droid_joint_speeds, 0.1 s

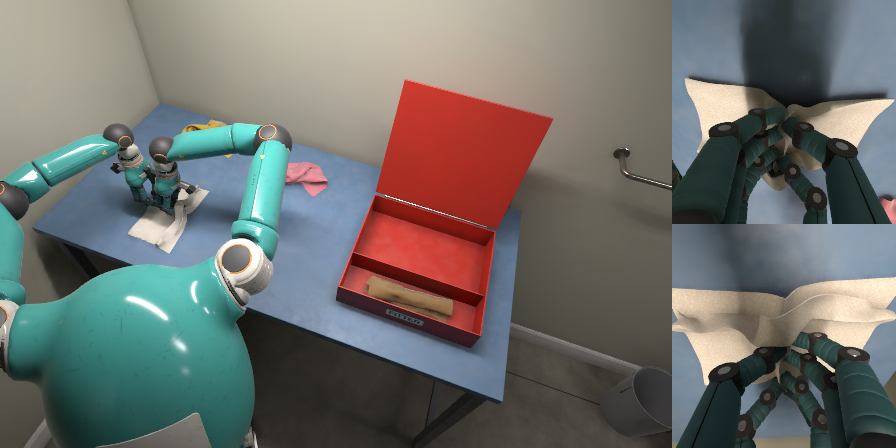R joints 118 58 -93 105 -80 66 105, 498 -82 44, 6 14 -99, -82 58 3, 0, tips 0 -6 144, 12 13 144, -12 7 147. L joints 111 30 -76 69 -80 87 26, 537 -36 45, -11 -11 -99, 81 -59 -3, 0, tips 0 6 145, 12 -7 146, -12 -6 147. Torso joints 416. Base. Camera -411 -204 1053, 55 -26 -79, -35 -94 7

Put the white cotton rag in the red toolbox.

[0.23, 0.08, 0.04, 0.00, 0.23, 0.15, -0.06, 1.00, 0.000, 0.000, 0.000, 0.000, 0.000, 0.000, 0.000, 0.000, 0.000, 0.17, 0.05, 0.08, 0.00, 0.11, 0.17, 0.02, 1.00, 0.000, 0.000, 0.000, 0.000, 0.000, 0.000, 0.000, 0.000, 0.000, 0.000, 0.000, 0.000, 0.00]
